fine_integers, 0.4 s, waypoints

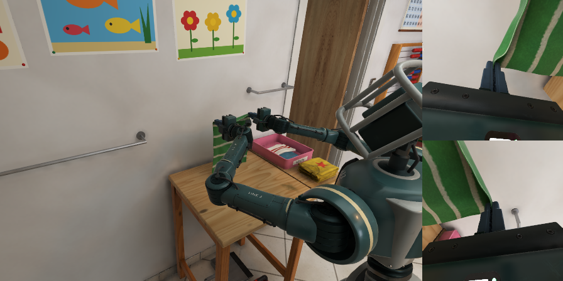R 721 -114 354, 100 -2 -5, 5 1 100, 2. L 721 95 354, 100 -2 -5, -5 0 -100, 2. Base. Camera -155 694 762, 76 -49 -43, -54 -84 1
72102,-11427,35391,12530,12330,11628,198,72119,9477,35351,-12317,12598,-12033,196,0,0,0

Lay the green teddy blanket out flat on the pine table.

72302,-11527,34384,12488,12288,11654,0,72318,9379,34335,-12209,12515,-12102,21,2,-12,-1
